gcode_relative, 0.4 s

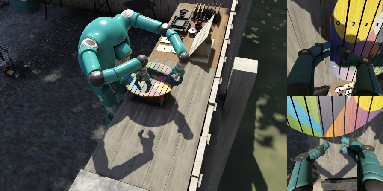R 423 -183 954, 0 0 -100, 98 20 0, 28, tips 0 -23 145, 12 22 147, -12 22 147. L 538 41 900, -26 -4 -96, -95 -18 26, 15, tips 0 16 143, 12 -17 146, -12 -17 146. Base. Camera 1133 -1282 2134, -39 61 -69, 85 52 -2

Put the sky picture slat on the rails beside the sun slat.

T2 G91 G1 X0.0 Y0.0 Z-2.4 A0.0 B0.0 C0.0 S0.0
T2 M100 (thumb) 0.0 4.6 3.7
T2 M100 (index) 0.0 -2.7 1.3
T2 M100 (middle) 0.0 -2.3 0.9
